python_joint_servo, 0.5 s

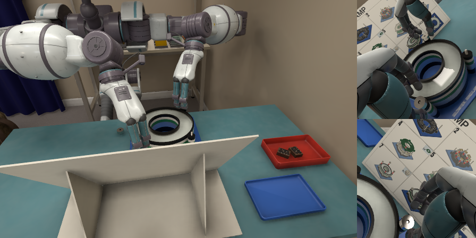R joints 130 10 -89 92 -117 74 -117, 765 235 98, 1 -2 -100, 92 40 0, 38, tips 21 28 153, 34 87 155, 9 87 154. L joints 120 92 -75 131 82 -64 25, 579 387 111, 0 0 -100, -96 29 0, 37, tips 22 -29 153, 34 -87 154, 9 -87 154. Torso joints 312. Base. Camera 1206 332 482, -81 5 -59, 7 100 -2
right.servo_j([2.271, 0.175, -1.557, 1.604, -2.050, 1.287, -2.047])
right.gripper.move(0.038)
right.move_thumb(0.021, 0.028, 0.153)
right.move_index(0.034, 0.087, 0.155)
right.move_middle(0.009, 0.087, 0.154)
left.servo_j([2.092, 1.600, -1.301, 2.279, 1.435, -1.112, 0.437])
left.gripper.move(0.037)
left.move_thumb(0.022, -0.029, 0.153)
left.move_index(0.034, -0.087, 0.154)
left.move_middle(0.009, -0.087, 0.154)
torso.move(0.312)
base.move(0.000, 0.000, 0.000)

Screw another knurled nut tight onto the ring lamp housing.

right.servo_j([2.272, 0.132, -1.558, 1.598, -2.065, 1.298, -2.009])
right.gripper.move(0.036)
right.move_thumb(0.023, 0.030, 0.153)
right.move_index(0.034, 0.086, 0.155)
right.move_middle(0.009, 0.086, 0.154)
left.servo_j([2.099, 1.596, -1.286, 2.273, 1.450, -1.130, 0.432])
left.gripper.move(0.038)
left.move_middle(0.009, -0.088, 0.154)
